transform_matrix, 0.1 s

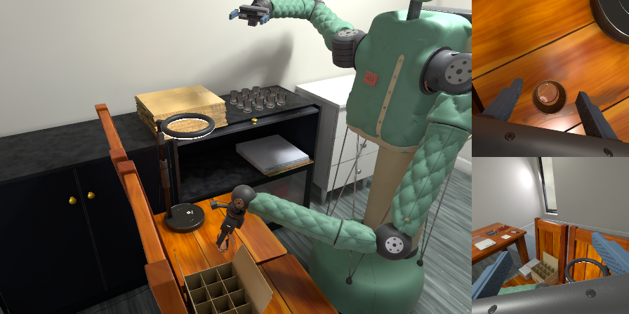R 463 -407 1254, 74 66 -7, 67 -74 10, 110. L 727 -132 522, 29 -27 -92, -69 -73 0, 74. Camera 1193 805 1454, -43 -76 -49, -87 49 0
right matrix: -0.016 0.668 0.744 0.463 0.123 -0.737 0.665 -0.407 0.992 0.103 -0.070 1.254; gripper: 0.110
left matrix: 0.668 -0.687 0.286 0.727 -0.633 -0.727 -0.267 -0.132 0.391 -0.003 -0.920 0.522; gripper: 0.074

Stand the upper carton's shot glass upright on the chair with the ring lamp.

right matrix: -0.018 0.668 0.744 0.463 0.125 -0.737 0.665 -0.407 0.992 0.104 -0.070 1.254
left matrix: 0.668 -0.687 0.286 0.727 -0.634 -0.727 -0.266 -0.131 0.390 -0.003 -0.921 0.531; gripper: 0.082
